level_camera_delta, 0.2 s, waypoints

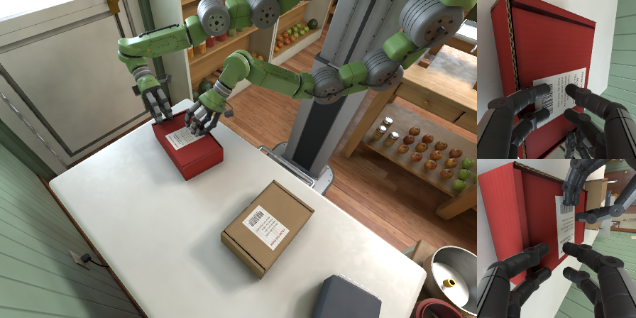R -227 631 626, 47 54 -70, 33 -84 -43, 16, tips 18 -17 147, 18 16 147, -18 16 146, -18 -15 147. L -117 640 589, -56 73 -39, -60 -68 -43, 18, tips 19 18 147, 18 -16 146, -18 -16 146, -18 18 146. Base. Camera 1623, 4 81 59, 100 -5 0

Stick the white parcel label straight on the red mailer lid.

R503501500500499497513t500492500i500509500m500508501r500453499 L501502500500500498529t500508500i500475502m500478502r500508500 B500500500
